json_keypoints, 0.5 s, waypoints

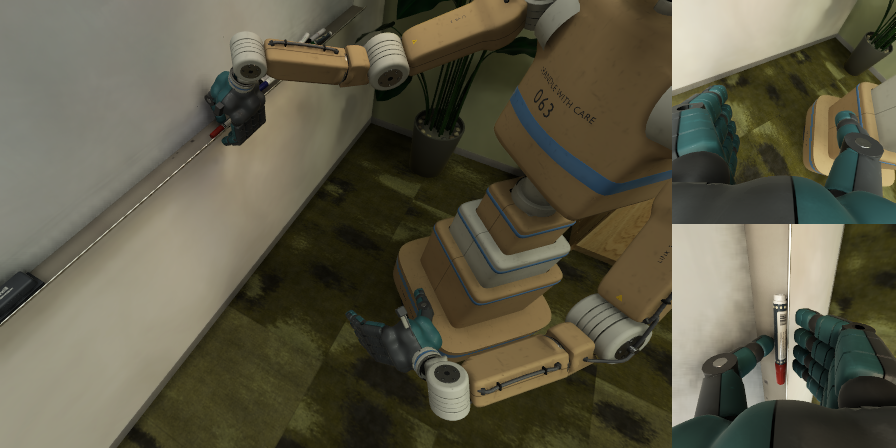R 790 -395 857, 33 -37 -87, -61 62 -49, 29, tips 0 -29 180, 43 26 184, 14 26 184, -14 26 184, -43 26 184. L 497 179 653, 3 -79 -61, -97 -18 19, 155, tips 0 92 181, 43 -89 184, 14 -89 184, -14 -89 184, -43 -89 184. Camera 718 432 1478, -16 -55 -82, -96 27 1
{"right": {"points": [750.7, -351.0, 961.5, 804.8, -410.4, 869.1, 774.8, -380.0, 845.0], "thumb": [0.0, -28.9, 179.8], "index": [42.7, 25.9, 183.7], "middle": [14.2, 25.9, 183.7], "ring": [-14.2, 25.9, 183.7], "little": [-42.7, 25.9, 183.7]}, "left": {"points": [493.7, 273.4, 727.2, 412.1, 163.1, 670.1, 581.3, 194.5, 636.8], "thumb": [0.0, 92.0, 180.6], "index": [42.7, -89.0, 183.9], "middle": [14.2, -89.0, 183.9], "ring": [-14.2, -89.0, 183.9], "little": [-42.7, -89.0, 183.9]}}

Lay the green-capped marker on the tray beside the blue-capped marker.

{"right": {"points": [740.9, -340.2, 982.4, 800.7, -406.4, 897.4, 767.9, -372.8, 866.6], "thumb": [0.0, -33.2, 180.7], "index": [42.7, 30.0, 183.7], "middle": [14.2, 30.0, 183.7], "ring": [-14.2, 30.0, 183.7], "little": [-42.7, 30.0, 183.7]}, "left": {"points": [493.8, 272.8, 727.4, 412.5, 162.7, 670.0, 581.2, 194.0, 636.9], "thumb": [0.0, 91.9, 181.0], "index": [42.7, -89.6, 183.9], "middle": [14.2, -88.3, 183.9], "ring": [-14.2, -88.3, 183.9], "little": [-42.7, -88.3, 183.9]}}
